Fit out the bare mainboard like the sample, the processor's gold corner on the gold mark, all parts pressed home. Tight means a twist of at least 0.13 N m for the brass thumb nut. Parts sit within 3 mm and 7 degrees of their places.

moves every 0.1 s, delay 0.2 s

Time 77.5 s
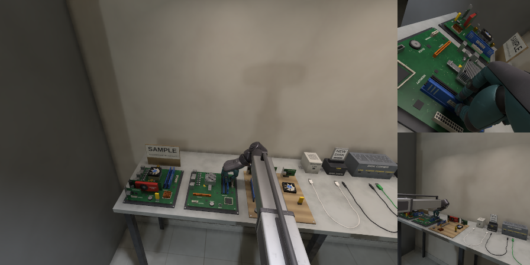C531 R538685437493600499401493511000t515543620i524554621m506554622r492529564l484531556e567636413

hold
R499499500t505529483i496485494m499485492r500500499
R498499500t500501500i500501500m500501500r500500501
R498499501t500499500i501500500r499500500
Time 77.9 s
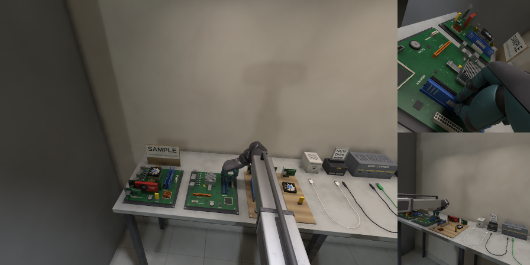C531 R538685436493600499401493510000t515542620i520555621m505555622r492529564l484531556e567635412

Ri503501500r500500499
Rt501501499m501501500r500500499
Ri501501501
R500499500t501498498i501505501m500505500r500500501l500500501
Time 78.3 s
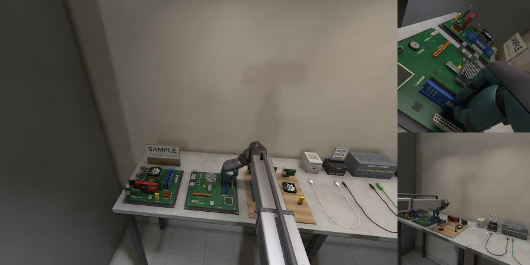C531 R537685436493600499401493510002t515538621i523556621m506556622r492529565l484531556e567635412

R500497500t500495499m500506500r500500503l499500505
R500494500t500495500r499501509l500499507
R500490500t500497501m500501500l499501509
R500487500t500500501i500501500m500499501r499501506l500501505
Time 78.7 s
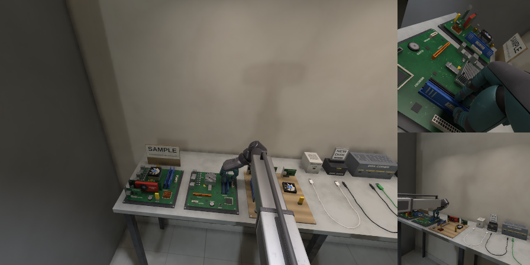C531 R537683436493600499401493510013t515533621i524560622m507562622r492529571l483530562e567634412

R501489501t500501501m500499501r500502504l500501503
R501493501r500501503l500501502
Rr500501503l500501505
hold
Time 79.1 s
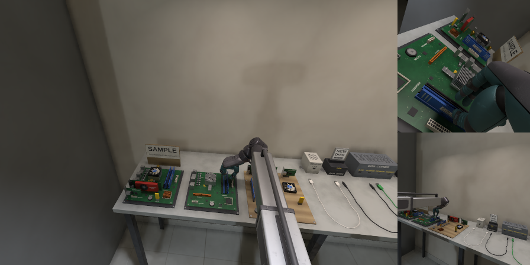C531 R537679436493600499401493511012t515534622i524561623m507561623r492531577l482531566e567630412

hold
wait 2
Rt500495501i500507501m499498498
Rt499482503i498521501m499489491
Rt499468502i495533498m499481479
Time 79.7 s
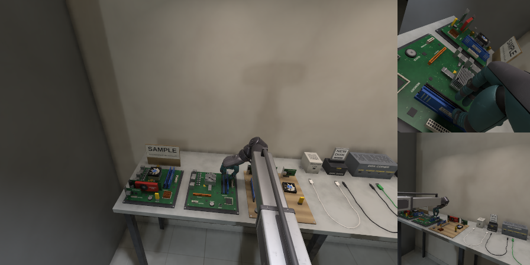C531 R537679436493600499401493511013t515533622i524563623m506560623r492531578l482532570e567630412

Rt500464499i493533495m500480471
Rt500473497i494522495m501487474
hold
hold
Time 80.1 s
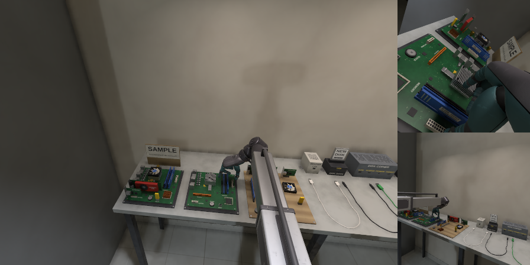C531 R537679436493600499401493511061t515493623i517602619m506537591r492531578l482532570e567630412

hold
R503496499500503500500t500502500i499499500m500500499
R507493496500506500500t500506500i499496501
R515493491500514499500t500509500i499493502
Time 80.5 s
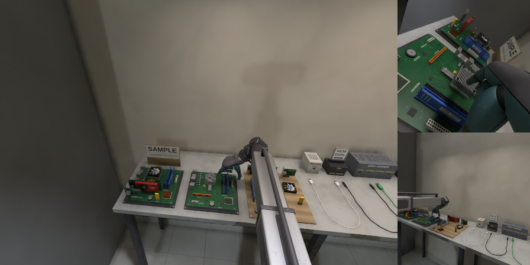C531 R537678436493600499401493512064t514491622i516603619m506536587r492531578l482532570e567629412

R523495486500523499500t501510500i500491502
R528497482500528499500t500511500i500493502
R531499480500531498500t500511500i500493502
R533501480499533498500t500511500i500494501
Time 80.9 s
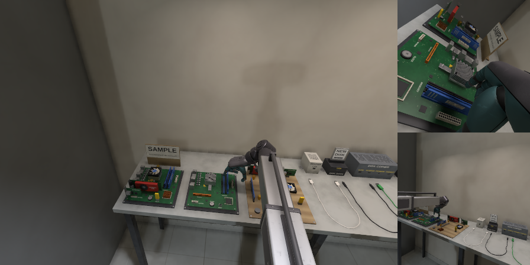C531 R547676430494600501410494542047t515503622i515594621m506536587r492531578l482532570e573627397

R532503480499533498500t500508500i500492501
R532504480499533498500t500506500i500491501
R532504481499532498500t500504500i500490501
R532505482498531498500t500504500i500489500
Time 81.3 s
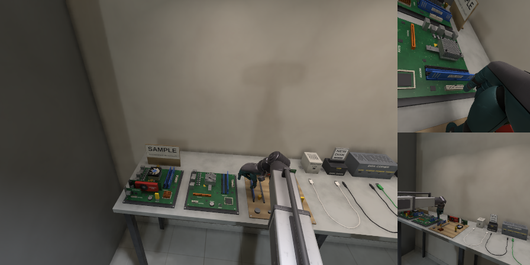C531 R561677422497600502441497581032t515514622i515585623m506536587r492531578l482532570e577627376

R529506484498528498500t500504500i500489500
R521506488499521498500t500505500
R513506493499513499500t500506500i500495500
R506504497499506499500t500506500
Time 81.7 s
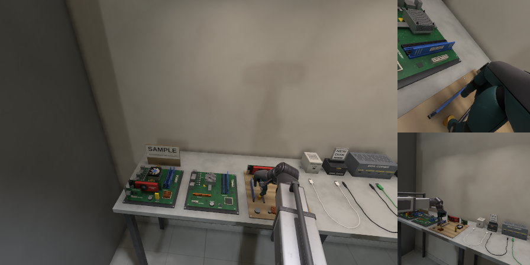C531 R574679414499600501481499598019t515520622i515571623m506536587r492531578l482532570e577628363

Rt501511497i502484497m500499498r500500498l500500499
Rt500499500i499500500m500500501r500500499l500501501
Rt500500501i499504500m500500501
hold
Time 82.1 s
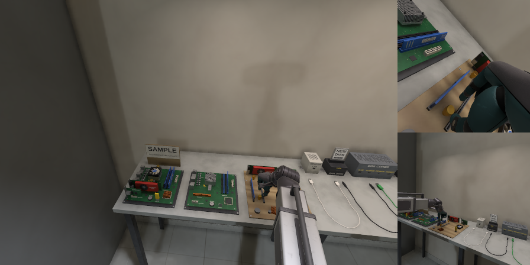C531 R575680414500600501484499599006t515528621i516562622m506536586r492531578l482532569e577629362

Rt500501500l500500501
R500501501
R499501501
hold
hold
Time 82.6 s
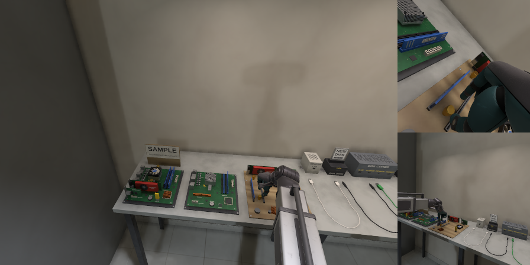C531 R575680414500600501484500599012t515526622i515569623m506536587r492531578l482532570e577629362

hold
R501505501
R501510501
R500512501
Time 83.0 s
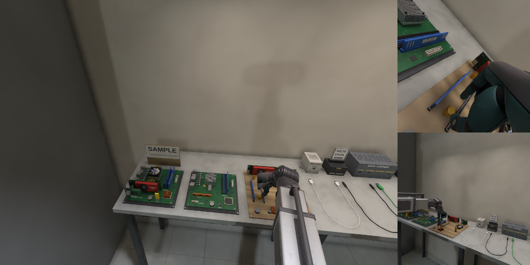C531 R575682414500600500484500599012t515526622i515569623m506536587r492531578l482532570e577630362

R500512501499500500500
R501512501
R501511501
R500508500
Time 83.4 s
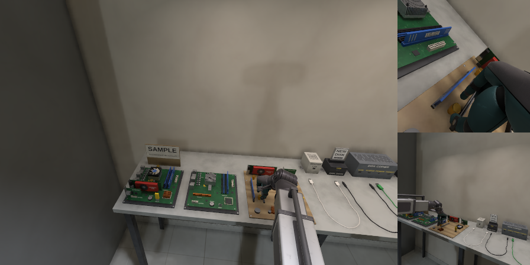C531 R575686414500600500484500599012t515526622i515569623m506536587r492531578l482532570e577634363

R500505500
hold
R501501501
hold
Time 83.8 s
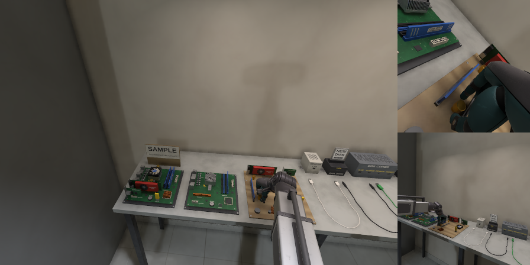C531 R575689414500600500484500599012t515526622i515569623m506536587r492531578l482532570e577636363

hold
Rt500502500i501496499
Rt500505500i501493499
Ri501495499
Rt500504500i500501500
Rt500504500
hold
